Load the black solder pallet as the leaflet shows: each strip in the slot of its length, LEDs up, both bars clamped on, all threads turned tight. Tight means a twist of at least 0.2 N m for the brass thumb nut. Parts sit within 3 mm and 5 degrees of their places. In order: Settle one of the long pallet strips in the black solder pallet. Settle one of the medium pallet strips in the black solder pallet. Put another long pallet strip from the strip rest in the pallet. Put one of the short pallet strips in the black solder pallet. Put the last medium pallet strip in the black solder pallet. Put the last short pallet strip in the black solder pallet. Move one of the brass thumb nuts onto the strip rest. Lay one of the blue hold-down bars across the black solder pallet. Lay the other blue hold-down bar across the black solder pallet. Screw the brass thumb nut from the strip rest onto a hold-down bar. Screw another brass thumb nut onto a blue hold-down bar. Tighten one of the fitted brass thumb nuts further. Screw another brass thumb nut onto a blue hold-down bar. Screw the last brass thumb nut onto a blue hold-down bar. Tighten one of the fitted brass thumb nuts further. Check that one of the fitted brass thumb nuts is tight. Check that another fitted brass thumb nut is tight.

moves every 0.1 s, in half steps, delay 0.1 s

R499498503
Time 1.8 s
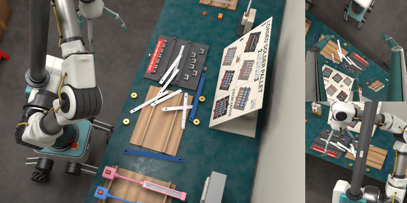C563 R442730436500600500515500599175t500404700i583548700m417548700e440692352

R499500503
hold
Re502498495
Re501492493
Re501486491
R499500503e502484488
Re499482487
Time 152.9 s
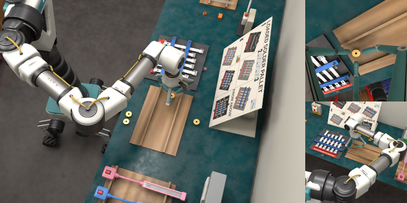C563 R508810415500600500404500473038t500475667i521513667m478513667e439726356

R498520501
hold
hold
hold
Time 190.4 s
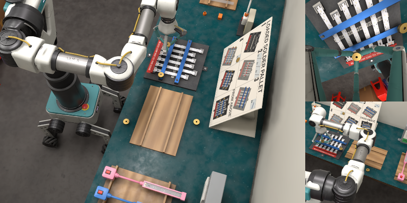C563 R506803479499600499408499460019t500485666i515508667m487508666e460729397

R541512587501396497500
R530518561499424498500
R517514534499456498500
R508508518502478499500
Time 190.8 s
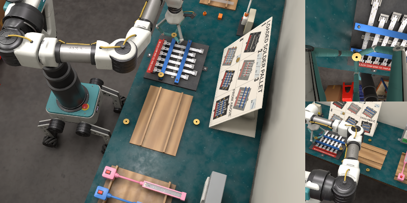C563 R513805492500600499443499418019t500485666i515508667m487508666e463728415

hold
hold
hold
R498498501499500498500i488494492m510495495
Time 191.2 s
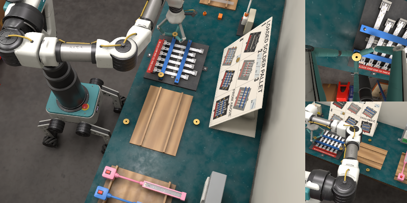C563 R514806494500600500448500415019t500485666i515508667m487508666e463729417

hold
hold
R496502502500496500500
R496508500498492501500
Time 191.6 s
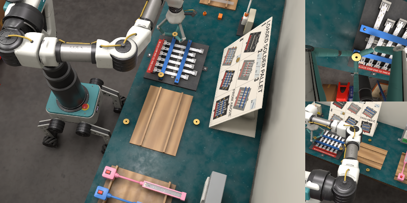C563 R514806494501600500448500415019t500485666i514508666m486508666e463729417

R496514500498492501500
R498514501
hold
hold
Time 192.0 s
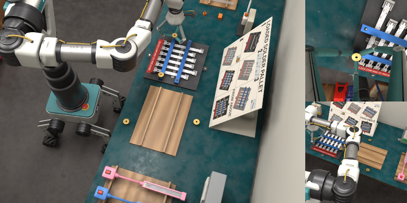C563 R514808493500600499451500413019t500485666i514508666m486508666e463730417

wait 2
R498500501
R498504501500508500500i489494495
R498504501500546500500
R498504501500590500500
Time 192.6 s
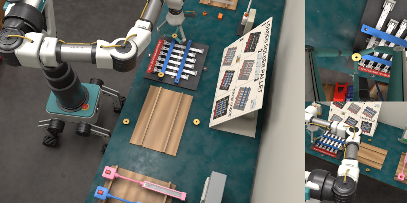C563 R514809493500600499450500413019t500485666i514508666m486508666e463730417

R498502501500626500500e499510503
R498502501500644500500
R500500500500650500500
R500500500499652498500
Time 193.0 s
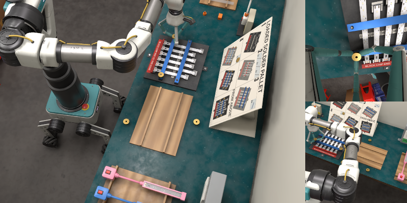C563 R514810493500600500411500454019t500484666i515508666m487508666e463732417

R500500500499652498500e498512501
R497500499499652498500
R497500499500654500500
R497500499500654500500
